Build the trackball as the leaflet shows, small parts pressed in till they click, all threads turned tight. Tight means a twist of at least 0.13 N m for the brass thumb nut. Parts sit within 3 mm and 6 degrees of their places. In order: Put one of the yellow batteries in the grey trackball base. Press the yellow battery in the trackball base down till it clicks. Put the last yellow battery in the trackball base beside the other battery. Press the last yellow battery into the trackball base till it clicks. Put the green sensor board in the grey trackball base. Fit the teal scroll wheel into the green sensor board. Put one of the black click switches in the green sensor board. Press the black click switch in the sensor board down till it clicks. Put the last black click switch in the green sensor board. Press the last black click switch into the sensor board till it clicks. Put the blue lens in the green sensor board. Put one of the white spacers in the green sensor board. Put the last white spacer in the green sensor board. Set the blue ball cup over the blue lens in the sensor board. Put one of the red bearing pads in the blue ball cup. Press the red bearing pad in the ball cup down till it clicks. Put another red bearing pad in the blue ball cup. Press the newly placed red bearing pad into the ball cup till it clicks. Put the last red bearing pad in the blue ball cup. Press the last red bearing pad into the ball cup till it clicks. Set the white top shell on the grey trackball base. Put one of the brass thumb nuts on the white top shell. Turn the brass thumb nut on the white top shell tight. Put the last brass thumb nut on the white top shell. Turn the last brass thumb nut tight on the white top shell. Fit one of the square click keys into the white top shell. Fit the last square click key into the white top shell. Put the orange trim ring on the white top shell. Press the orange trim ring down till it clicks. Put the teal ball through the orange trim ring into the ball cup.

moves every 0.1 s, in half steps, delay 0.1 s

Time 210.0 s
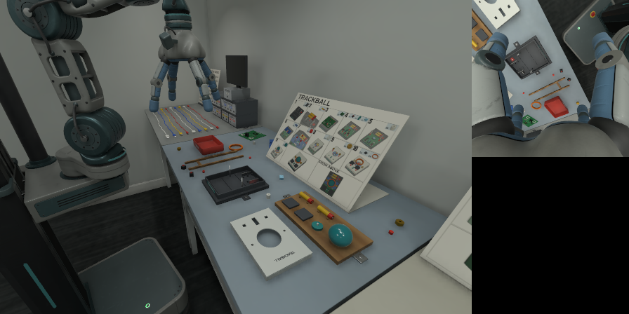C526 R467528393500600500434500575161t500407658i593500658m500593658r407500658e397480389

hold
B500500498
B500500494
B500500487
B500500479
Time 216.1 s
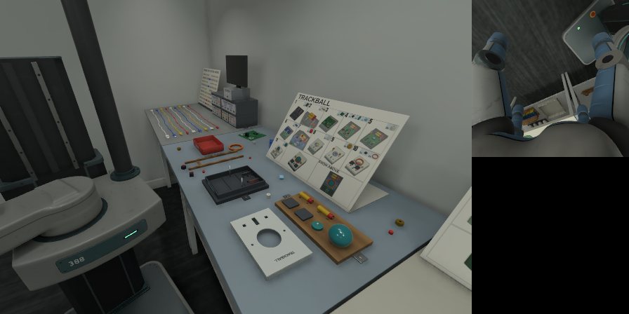C526 R382528251500600500573500568161t500407658i593500658m500593658r407500658e375480321

B502500555
B503500560
B503500565
R503500499 B503500570
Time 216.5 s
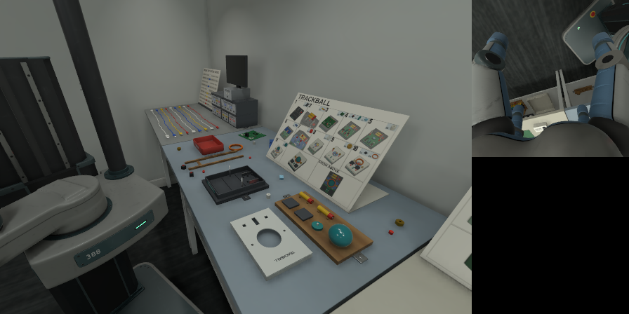C526 R403528251500600500560500580161t500407658i593500658m500593658r407500658e383480318

B504500574
B504500576
B504500578
B504500581
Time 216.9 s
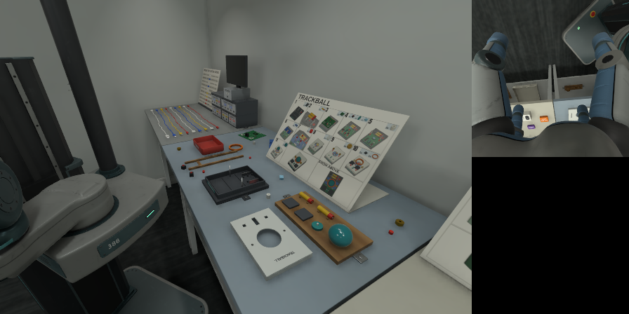C526 R429528256500600500540500592161t500407658i593500658m500593658r407500658e394480317

B504500582
B504500582
B504500582
B504500581
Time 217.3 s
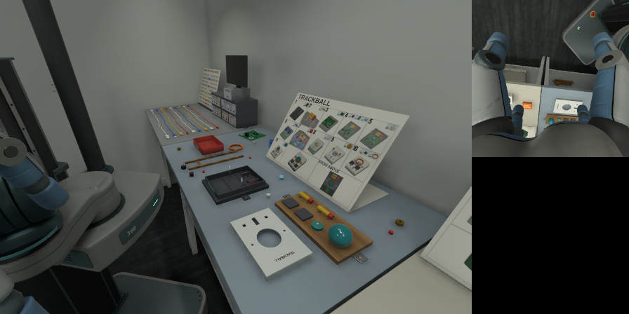C526 R455528269500600500516500599161t500407658i593500658m500593658r407500658e406480319

B504500579
B504500576
B504500573
B504500570
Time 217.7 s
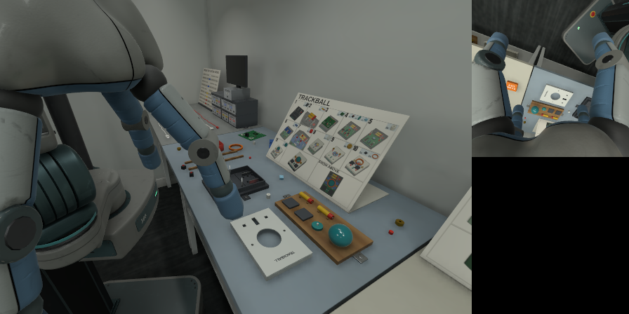C526 R477528287500600500492500600161t500407658i593500658m500593658r407500658e416480324

B503500565
B503500560
B503500554
B503500549
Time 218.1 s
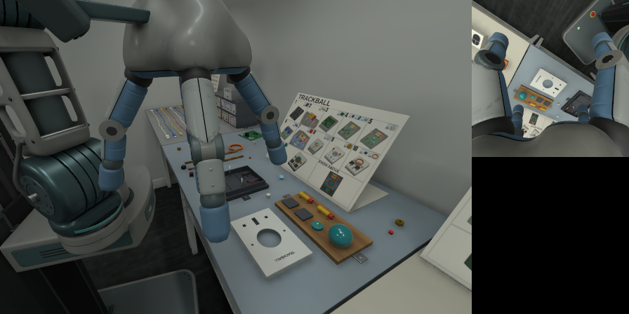C526 R490528305500600500472500596161t500407658i593500658m500593658r407500658e425480330

B502500542
B502500535
R498500499 B502500528
B501500522
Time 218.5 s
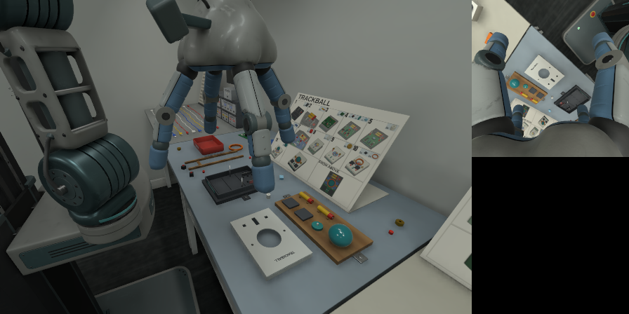C526 R497528318500600500461500592161t500407658i593500658m500593658r407500658e429480334

B500500514
R499498497 B501500506
B507500501
B520500499
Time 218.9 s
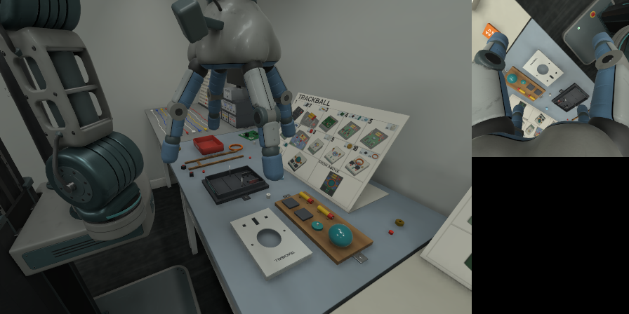C526 R499527321500600500457500590161t500407658i593500658m500593658r407500658e431480336

B533500499
B538500500
B533500501
R496500498 B521500501
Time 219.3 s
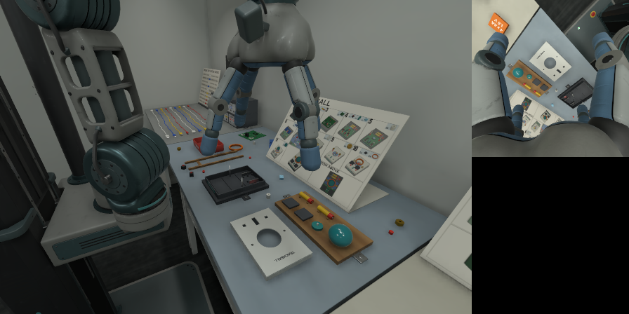C526 R512528327500600500458500591161t500407658i593500658m500593658r407500658e442480341

hold
hold
hold
hold
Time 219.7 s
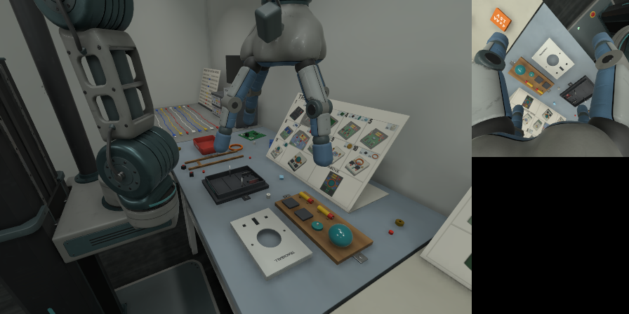C526 R515527329500600500457500590161t500407658i593500658m500593658r407500658e447480344

hold
hold
hold
hold
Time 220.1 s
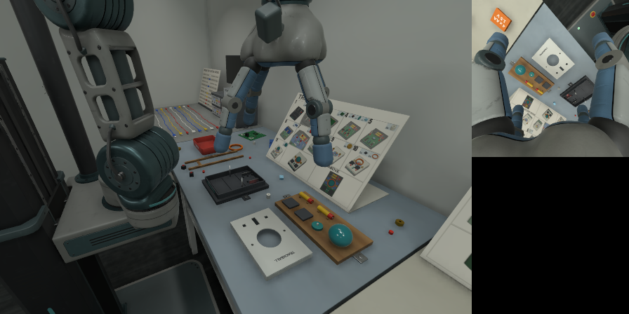C526 R515528329500600500457500590161t500407658i593500658m500593658r407500658e447480343

R500496500
R500484500e500484500
R500472500e500470500
R500470500e500466500
R500480500e500478500
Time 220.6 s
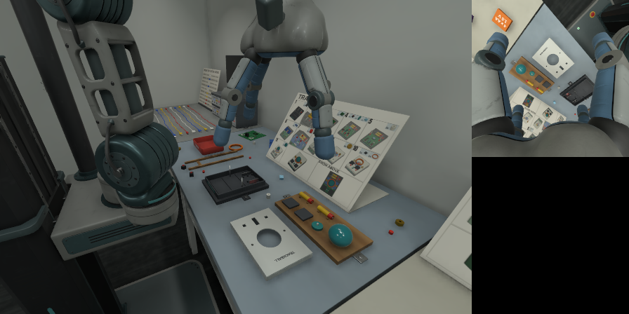C526 R515524328500600500457500591161t500407658i593500658m500593658r407500658e447477343

hold
hold
hold
hold
hold
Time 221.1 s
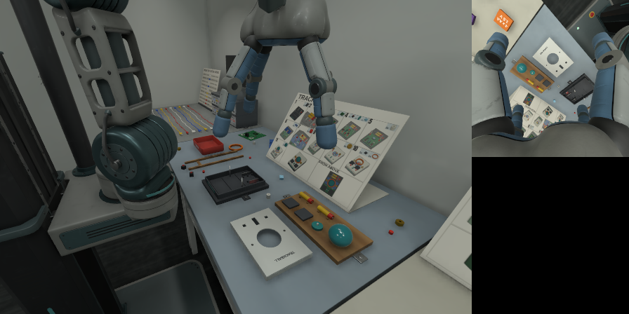C526 R515522328500600500457500591161t500407658i593500658m500593658r407500658e447474343

Ri505500498r495500498
Ri515500493r485500493
Ri525500485r475500485
hold
Ri514500490r486500490
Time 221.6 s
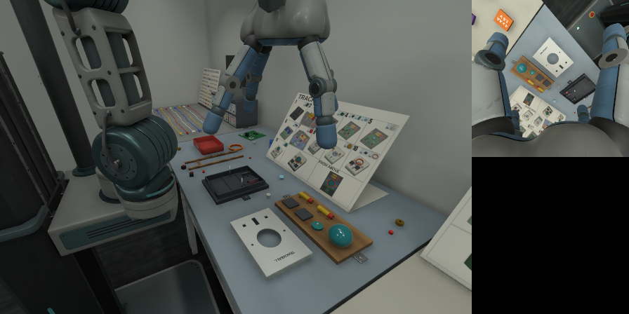C526 R515522328500600500457500590161t500407658i611500648m500593658r389500648e447474343

Ri510500492r490500492
hold
hold
Rt500505500m500501498r502500501
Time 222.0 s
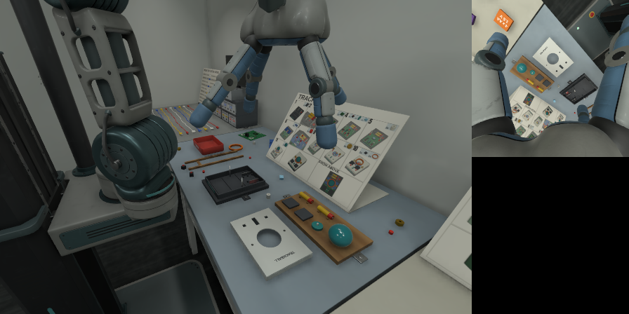C526 R515522328500600500457500590161t500407658i623500639m500593658r377500639e447474343

Rt500516503m500491502r513500510
Rt500534507m500480506r513500510
Rt500535504m500480505r517500512
Rt500528500m500480504r514500509
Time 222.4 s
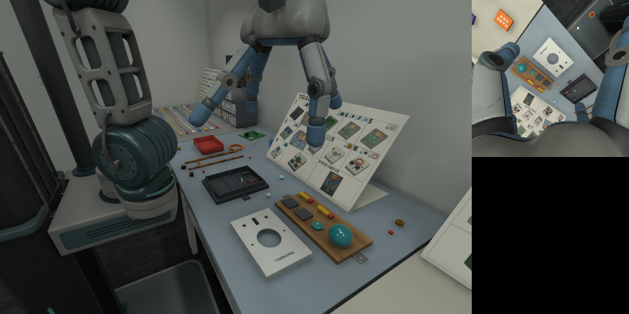C526 R515522328500600500457500590131t500432663i624500638m500581661r388500647e447474343

Rt500517497m500481503
Rt500513495m500483501r506500503
Rt500510496m500487500r504500501
Rm500491499r503500501
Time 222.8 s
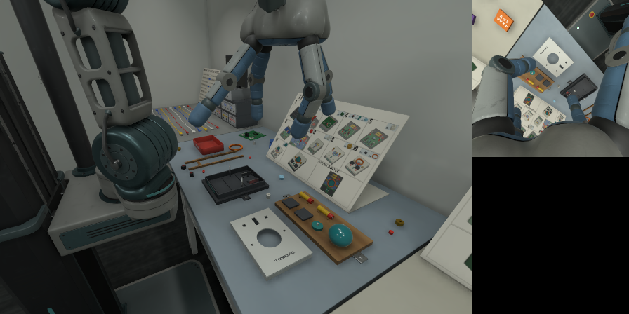C526 R515522328500600500457500590083t500457659i624500638m500559664r400500655e447474343

Rt500502499m500492499r504500501
Rm500493498r506500502
Rm500494498
Rm500494498r506500501
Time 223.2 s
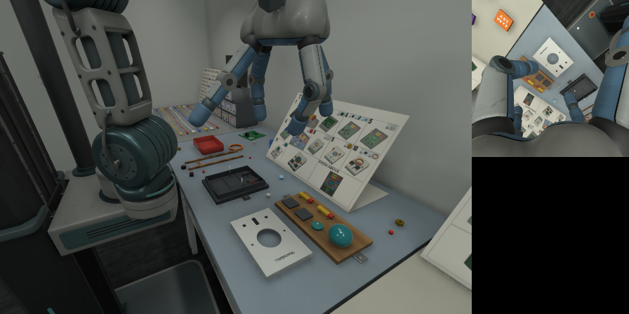C526 R515522328500600500457500590070t500461658i624500638m500550662r405500656e447474343

R506496506m500494498r506500501
R516498513m500494497r506500501
R528524524m500494497r507500501
R540556532m500495498r507500501
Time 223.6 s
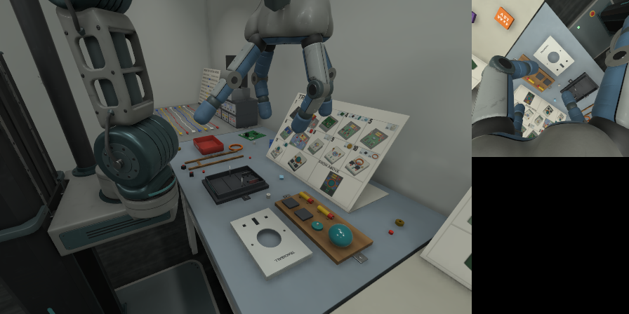C526 R517522330500600500457500591063t500461658i624500638m500543659r412500658e448474344

R548574537r507500501
R552578539r507500500
R551580540r507500500
R550580542r506500500
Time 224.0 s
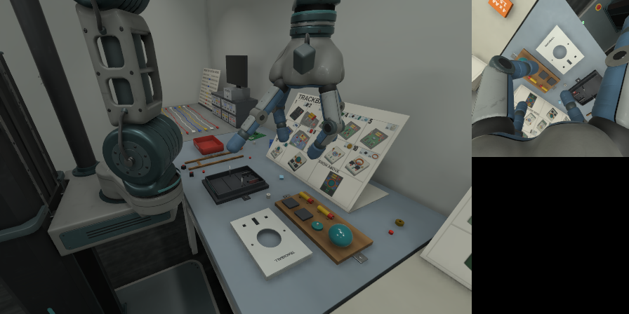C526 R527538338499600500458500591059t500461658i624500638m500539658r421500659e455474345

R551580540501498498500r507500500
R553580541r507500500
R551580540r506500499
R551580540r506500499
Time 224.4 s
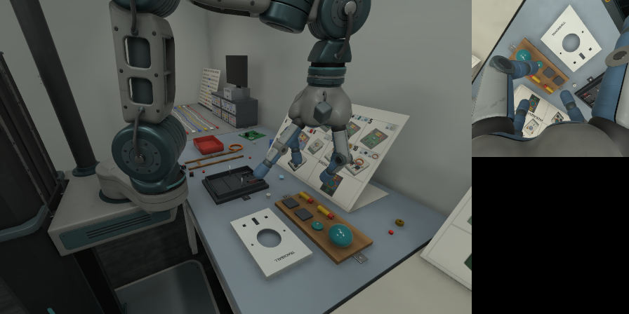C526 R538555347499600500457499590059t500461658i624500638m500539658r429500659e467475347

R551580540
R551580540
R553580541
R554580540
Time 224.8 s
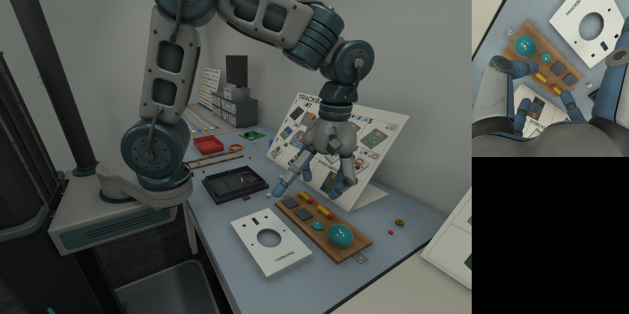C526 R549572356499600500457499590059t500461658i624500638m500539658r434500658e481478351

R550578538
R543572534499498497500
R529558522
R515544510
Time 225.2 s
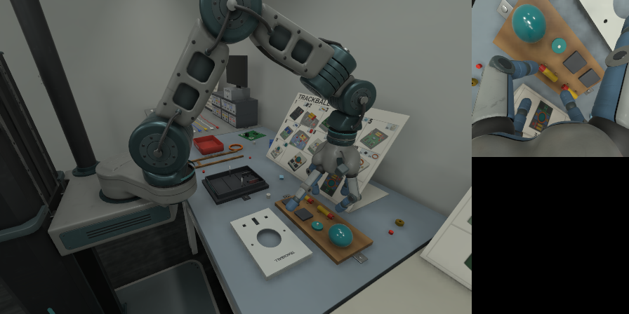C526 R558589364499600500456500590059t500461658i624500638m500539658r434500658e497484357

R504524502
hold
hold
R501498498
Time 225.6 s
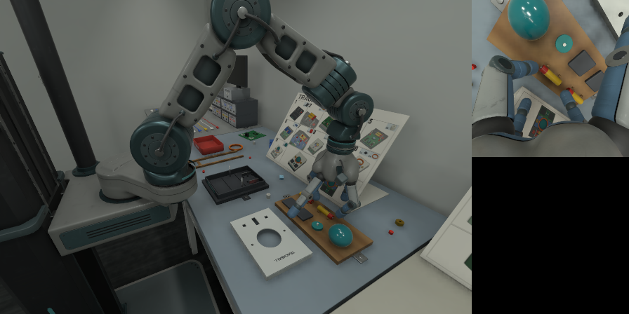C526 R559593365500600500456500590059t500461658i624500638m500539658r434500658e501487358

R501500498
R500508500
R498518499
R498522499
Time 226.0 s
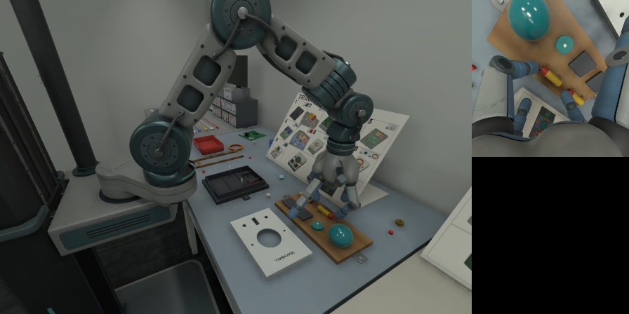C526 R559594365500600500456500590059t500461658i624500638m500539658r434500658e501487358

R500520500
R500512500
hold
hold
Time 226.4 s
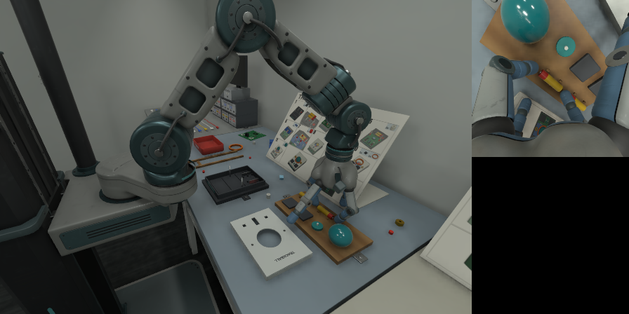C526 R559598365500600500456500590059t500461658i624500638m500539658r434500658e503488358

hold
Rt500503501m500497500
hold
Rt500504500
Rt500505499m500497500
Rt500505499m500497500
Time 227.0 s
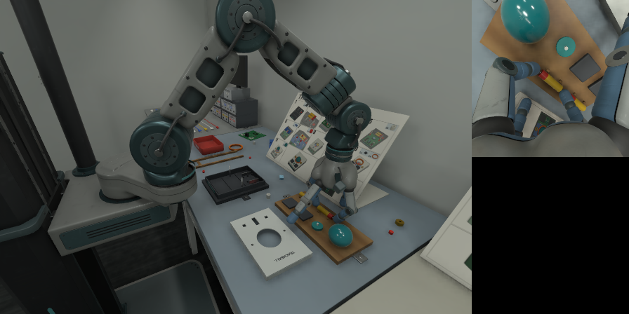C526 R559598364500600500456500590053t500465658i624500638m500536658r434500658e503488358

Rm500497500
Rt500502500m500497500
Rt500503500m500496499
Rt500504500m500496499
Rm500495499
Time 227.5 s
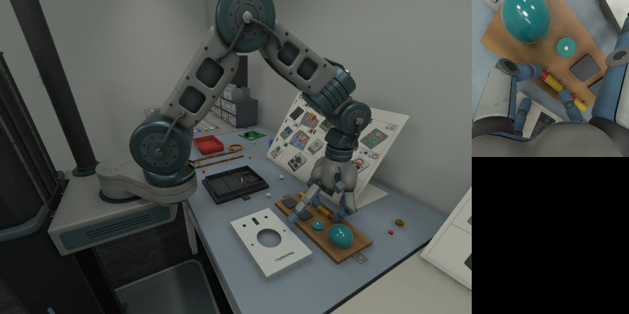C526 R559598364500600500456500590047t500469658i624500638m500534658r434500658e503488358

Rt500504499
Rt500504498
Rt500503498
R499498502
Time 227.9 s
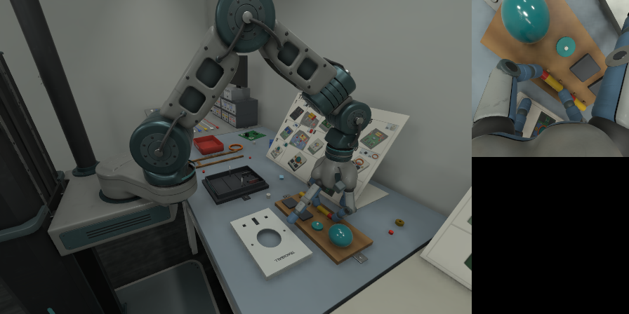C526 R559597364500600500456500590046t500470658i624500638m500534659r434500658e502488358

R500496500
R500492500
R500490500
R500488500
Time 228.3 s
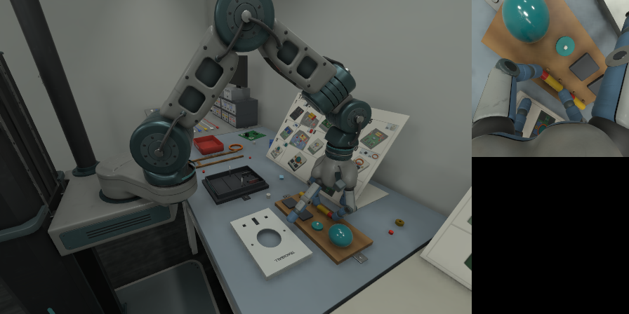C526 R559596365500600500456500590046t500469657i624500638m500534659r434500658e502488358

R500486500
hold
hold
hold
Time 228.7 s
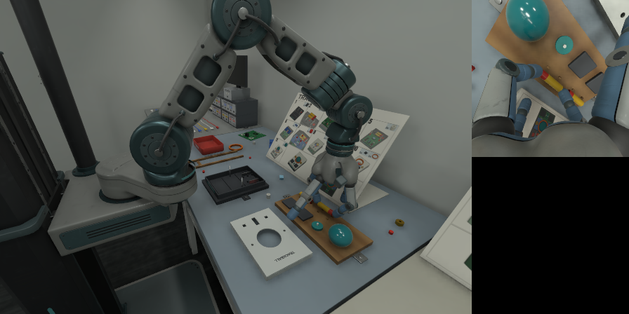C526 R559594365500600500456500590046t500469657i624500638m500534659r434500658e501487358

R494486506
R487472516
R466476539
R446490560
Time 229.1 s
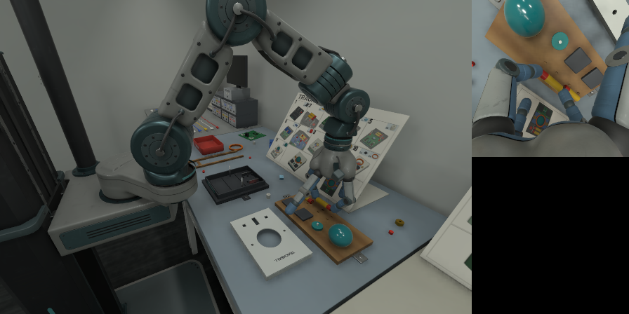C526 R557591367500600500456500590046t500469657i624500638m500534659r434500658e499485359

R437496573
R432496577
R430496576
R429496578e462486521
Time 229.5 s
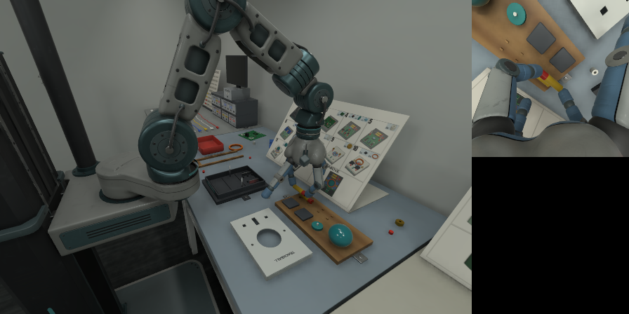C526 R543590382501600500456501590046t500469657i624500638m500534659r434500658e490480364

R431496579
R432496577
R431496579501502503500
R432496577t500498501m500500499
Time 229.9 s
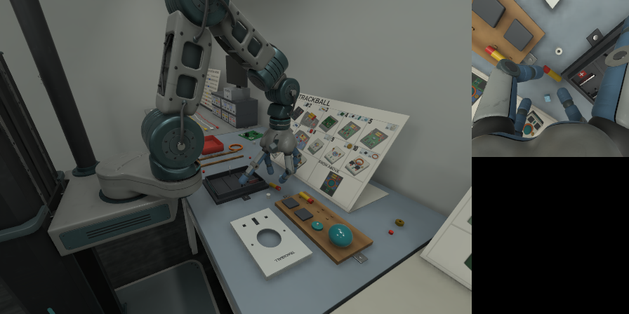C526 R528589399501600500456501590039t500472656i624500638m500530658r434500658e482477369

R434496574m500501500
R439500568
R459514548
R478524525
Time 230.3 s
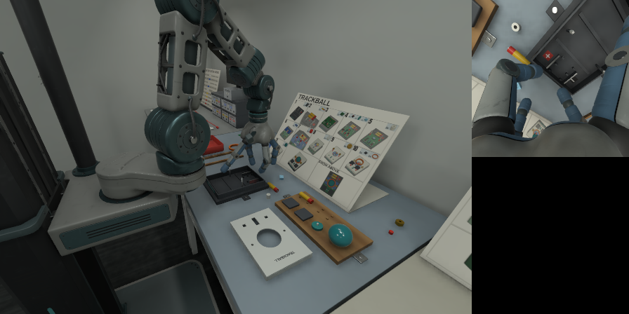C526 R515589414500600500457500590042t500470657i624500638m500530657r434500658e477476375

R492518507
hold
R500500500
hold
